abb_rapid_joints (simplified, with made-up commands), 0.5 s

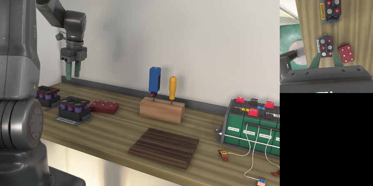R joints -28 30 84 8 63 -65, 511 199 191, 0 14 -99, 100 -1 0, 40. Torso joints 432. Base. Camera -277 -483 477, 85 40 -33, 43 -90 4
MoveAbsJ [-28.1,29.6,84.0,7.9,62.8,-64.9], v10, fine, tool0;
g_MoveTo 40.2;
Set_torso [431.9];
Set_base [0.0,0.0,0.0];

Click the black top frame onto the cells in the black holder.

Stop;
